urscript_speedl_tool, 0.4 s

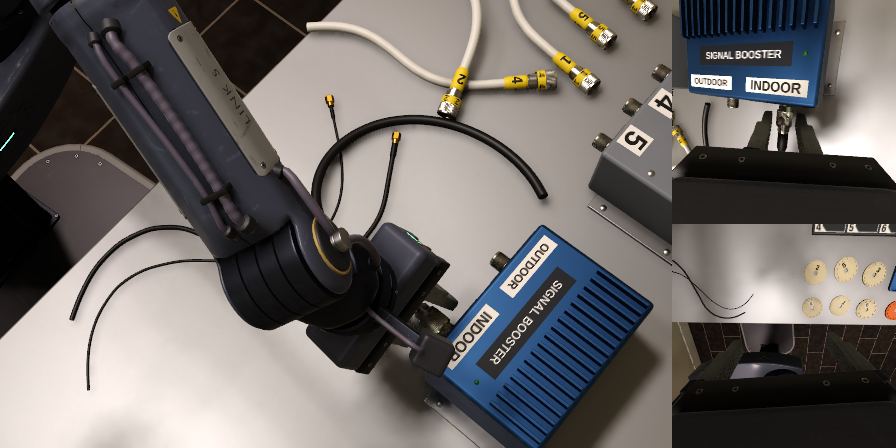R -390 477 105, 0 100 0, -58 0 -81, 110. L 15 737 213, 44 90 10, -62 37 -69, 30. Camera 780, -8 92 38, 100 9 0

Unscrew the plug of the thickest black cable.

speedl(in_tool([0.000, 0.002, 0.000, 0.00, 0.00, 0.00]), a=5) # right
rq_move(0) # right
speedl(in_tool([0.003, 0.003, -0.001, 1.15, 0.01, 0.31]), a=5) # left
rq_move(185) # left
